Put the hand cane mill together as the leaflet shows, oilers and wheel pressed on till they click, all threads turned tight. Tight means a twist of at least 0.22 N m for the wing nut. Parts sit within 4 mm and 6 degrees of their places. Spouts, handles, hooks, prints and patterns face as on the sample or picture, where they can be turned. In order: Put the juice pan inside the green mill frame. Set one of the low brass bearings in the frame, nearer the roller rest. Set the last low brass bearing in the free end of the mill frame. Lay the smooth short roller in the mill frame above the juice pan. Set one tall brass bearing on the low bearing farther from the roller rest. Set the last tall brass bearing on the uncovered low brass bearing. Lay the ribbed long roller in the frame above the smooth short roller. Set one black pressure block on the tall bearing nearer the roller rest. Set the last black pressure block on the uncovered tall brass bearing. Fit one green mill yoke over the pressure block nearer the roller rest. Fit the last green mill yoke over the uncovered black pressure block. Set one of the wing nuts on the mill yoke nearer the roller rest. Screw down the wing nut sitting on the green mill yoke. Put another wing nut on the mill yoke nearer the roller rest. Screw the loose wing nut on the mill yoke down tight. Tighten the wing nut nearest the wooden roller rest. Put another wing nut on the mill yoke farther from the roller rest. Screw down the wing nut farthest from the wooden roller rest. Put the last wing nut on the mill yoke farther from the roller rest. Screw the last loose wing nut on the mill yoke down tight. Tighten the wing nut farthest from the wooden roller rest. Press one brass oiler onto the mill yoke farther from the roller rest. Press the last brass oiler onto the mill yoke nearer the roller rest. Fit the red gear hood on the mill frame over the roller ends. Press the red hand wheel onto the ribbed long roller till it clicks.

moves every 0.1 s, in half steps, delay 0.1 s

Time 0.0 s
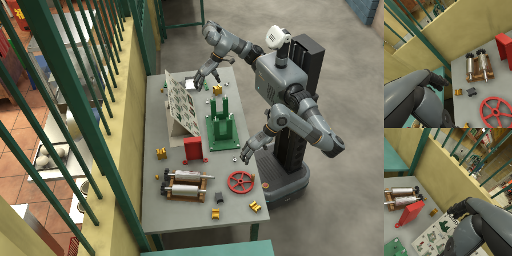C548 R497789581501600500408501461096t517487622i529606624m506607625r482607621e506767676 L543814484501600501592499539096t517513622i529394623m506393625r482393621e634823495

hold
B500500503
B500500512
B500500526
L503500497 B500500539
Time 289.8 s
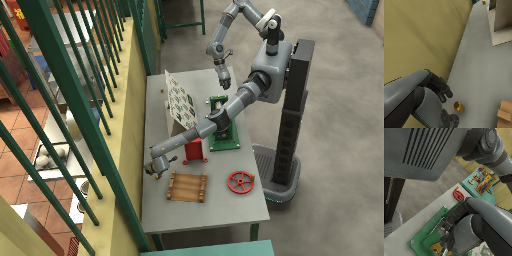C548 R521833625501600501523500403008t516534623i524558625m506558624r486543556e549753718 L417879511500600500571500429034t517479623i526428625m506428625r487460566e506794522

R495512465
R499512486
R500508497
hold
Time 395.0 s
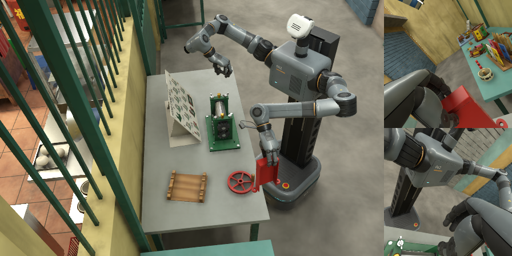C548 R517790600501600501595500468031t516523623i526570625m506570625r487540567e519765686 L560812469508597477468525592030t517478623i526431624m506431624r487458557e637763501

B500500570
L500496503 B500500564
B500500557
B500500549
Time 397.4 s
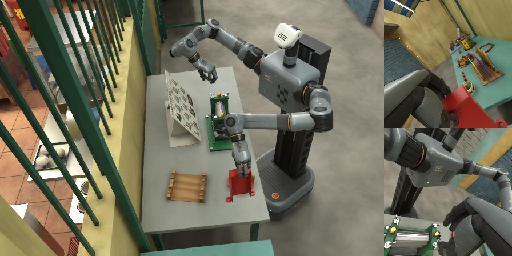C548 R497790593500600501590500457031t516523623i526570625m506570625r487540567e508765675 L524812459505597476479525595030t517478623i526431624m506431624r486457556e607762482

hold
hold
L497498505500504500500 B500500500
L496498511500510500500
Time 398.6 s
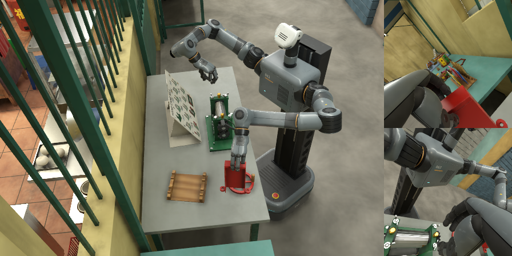C548 R497790593500600501591500458031t516523623i526570625m506570625r487540567e507765675 L519813471493597475524526593030t517478623i526431624m506431624r486457556e616763480

L487500534500536500500
L487502534500536500500
L487502534498536501500
L488502533498536501500
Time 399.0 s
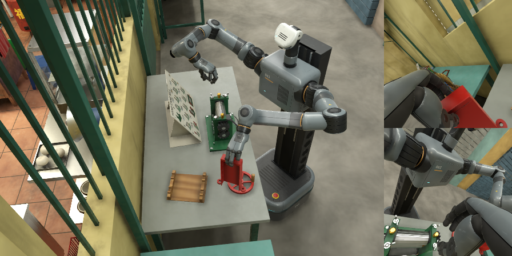C548 R497790593500600501591500457031t516523623i526570625m506570625r487540567e507765675 L515814478487596477549526583030t517478623i526431624m506431624r486457556e621763479

L488504533500536500500
L488504533500538500500
L489506534501538502500e523502499
L491504533500536503500
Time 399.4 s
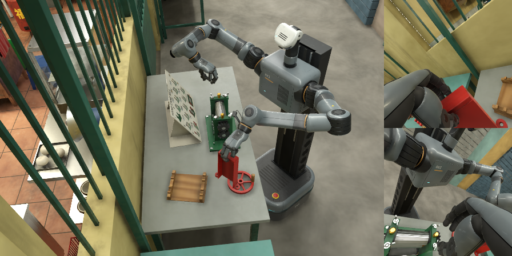C548 R497790593500600501591500457031t516523623i526570625m506570625r487540567e507765675 L513815484482596481568527568030t517478623i526431624m506431624r486457556e624765479

L492506535498536501500
L493506532498536501500
L494508533501536502500
L494508533501536502500
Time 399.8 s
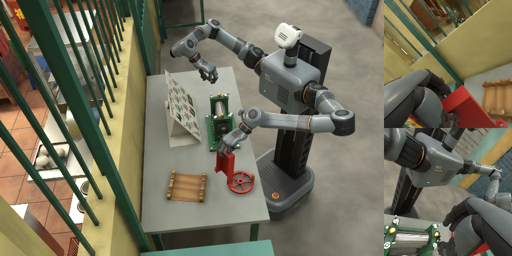C548 R497790593500600501591500458031t516523623i526570625m506570625r487540567e507765675 L510817493476596487585528545030t517478623i526431624m506431624r486457556e629766478

L495508532500538500500
L497508534500538500500
L498510533500536503500
L498510533500536503500e508498501
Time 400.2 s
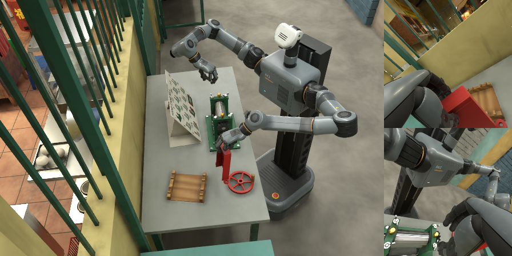C548 R497790593500600501591500457031t516523623i526570625m506570625r487540567e507765675 L509820500472596494594528519030t517478623i526431624m506431624r486457556e631768478

L501512533500536500500
L501512533500536500500
L501514533500536500500
L503514532501536502500t503467489m500513496
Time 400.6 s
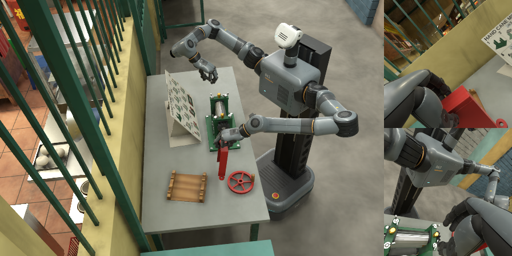C548 R497790593500600501591500458031t516523623i526570625m506570625r487540567e507765675 L509823508472596502596528492030t517478623i526431624m506431624r486457556e631767478

L505512532501536502500
L505512532500536500500
L505512532500536500500
L505512532498536501500
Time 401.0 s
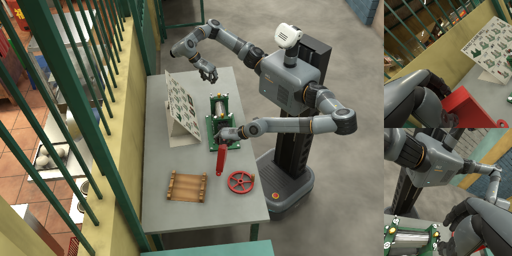C548 R497790593500600501591500457031t516523623i526570625m506570625r487540567e507765675 L510826515473596510590529467030t516478623i526431624m506431624r486457556e628763479

L507512531498536501500
L508514532500536500500
L508514532500538500500e477534488
L508512532500538500500
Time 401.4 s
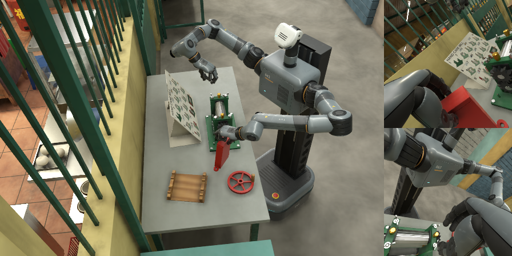C548 R497790593500600501591500457031t516523623i526570625m506570625r487540567e507765675 L511829521476596516579529446030t516478623i526431624m506431625r486457556e625766478

L508508535500538500500
L508510535500538500500
L505510535500536500500
L504508533500536500500
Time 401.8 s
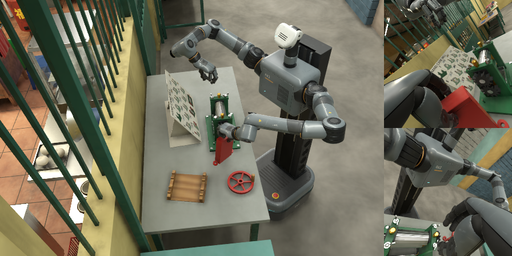C548 R497790593500600501591500457031t516523623i526570625m506570625r487540567e507765675 L513832529481595523560530426030t516478623i526431624m506431625r486457556e620774476

L505506535503538500500
L505506535503538500500e460524502
L504506536500536500500e455518505
L504504536500536500500t505467488m500514495e452518508
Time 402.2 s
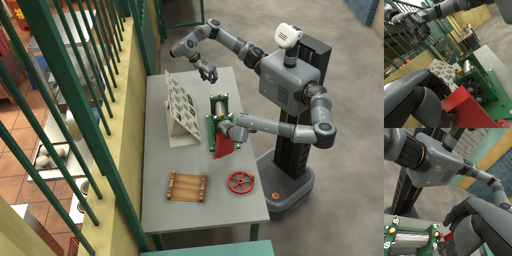C548 R497790593500600501591500458031t516523623i526570625m506570625r487540567e507765675 L514834538489595529534531411030t516478623i526431624m506431625r486457556e609781476

L502504537500536500500e452518511
L501502536500534500500
L499500534500528500500e456522513
L500500531500520500500e466530509
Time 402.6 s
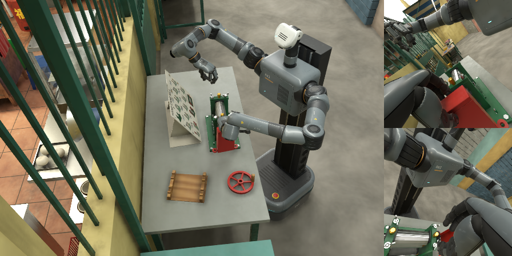C548 R497790593500600501591500457031t516523623i526570625m506570625r487540567e507765675 L515835545496595531511531406030t516478623i526431624m506431625r486457556e598785479

L501500523500512500500
L501500514500506500500
L501498507
hold
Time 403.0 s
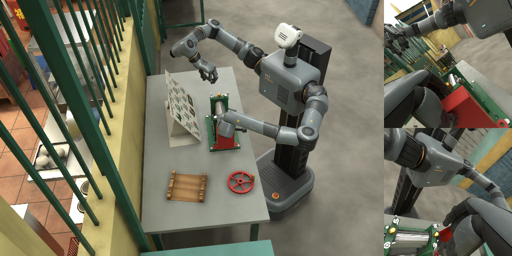C548 R497790593500600501591500458031t516523623i526570625m506570625r487540567e507765675 L515835549498595531505531405030t516478623i526431624m506431625r486457556e595788480

hold
hold
L499498506
L500498513
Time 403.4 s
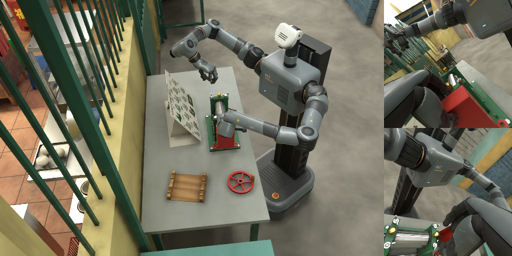C548 R497790593500600501591500458031t516523623i526570625m506570625r487540567e507765675 L515835549498595531505531405030t516478623i526431624m506431625r486457556e595788480

L499500524499502498500
L495500532496502498500
L495500538
L495500541497500500500
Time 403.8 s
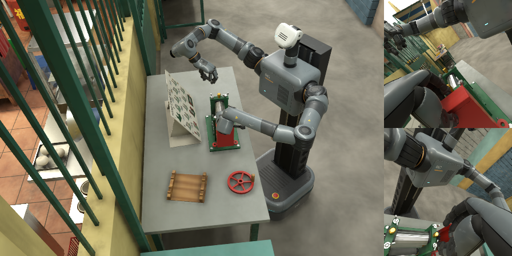C548 R497790593500600501591500458031t516523623i526570625m506570625r487540567e507765675 L514835555499596529505529405030t516478623i526431624m506431625r486457556e593788481

L495500535497500500500e479488512
L497500528497500500500t506467489
L498500517
L500502510
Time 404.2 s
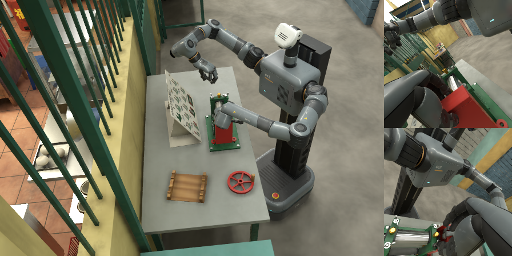C548 R497790593500600501591500457031t516523623i526570625m506570625r487540567e507765675 L513836562500596527505527404030t518478623i526431624m506431624r486457556e588786484

hold
L501498502
hold
hold
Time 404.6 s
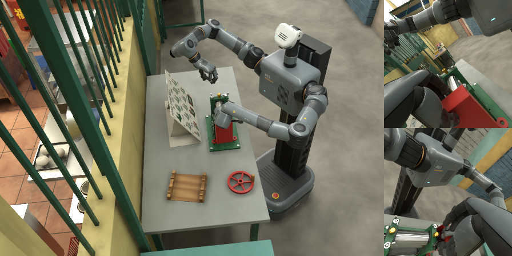C548 R497790593500600501591500458031t516523623i526570625m506570625r487540567e507765675 L513836563500596528505528404030t518478623i526431624m506431624r486457556e588787484

hold
L500498500499502498500
L500500500499504498500
L500504500498504501500t503467488
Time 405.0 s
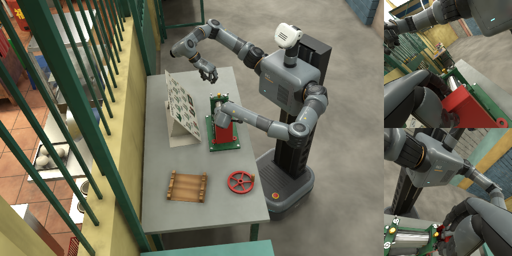C548 R497790593500600501591500458031t516523623i526570625m506570625r487540567e507765675 L513836563501596527504527404030t518478623i526431624m506431624r486457556e587787484

L500506500498504501500
L500508500498504501500
L500508500498504501500
L500510500
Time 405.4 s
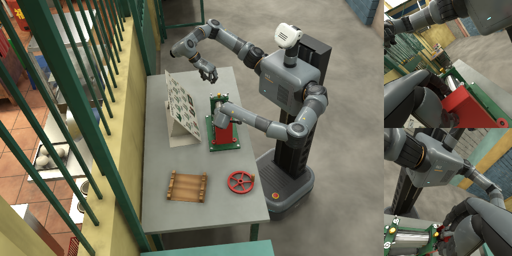C548 R497790593500600501591500458031t516523623i526570625m506570625r487540567e507765675 L513838563501597526501526403030t518478623i526431624m506431624r486457556e586788485

L501510502
L501510502
L500510500
L500510500
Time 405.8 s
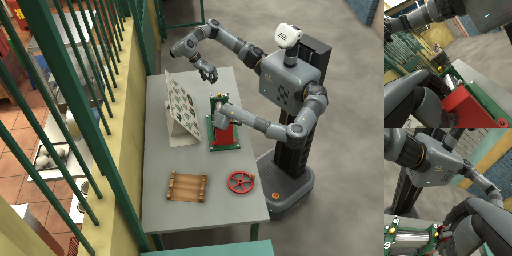C548 R497790593500600501591500458031t516523623i526570625m506570625r487540567e507765675 L513841563501597526500526403030t518478623i526431624m506431624r486457556e586789485

L500508500
L502506499
L502504499
hold
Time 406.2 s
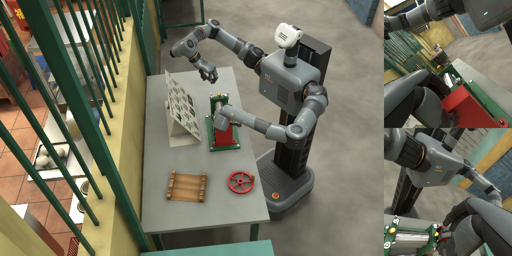C548 R497790593500600501591500457031t516523623i526570625m506570625r487540567e507765675 L513842563501597526500526403030t518478623i526431624m506431624r486457556e586790485

L500502500
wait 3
L498502501t501475493i499513497m500510497
Lt500491498i500504499m500504499
Lt500501500i500499500m500499500
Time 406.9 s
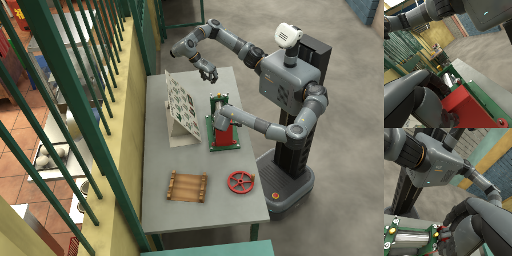C548 R497790593500600501591500458031t516523623i526570625m506570625r487540567e507765675 L513843563501597526500526403031t518478623i526430625m506431625r486457556e586790485

Lt500501500i500499500m500499500
Lt500501500i500499500m500499500
L500500500t500502500i500498500m500498500
Lt500505500i500495500m500495500r500501502
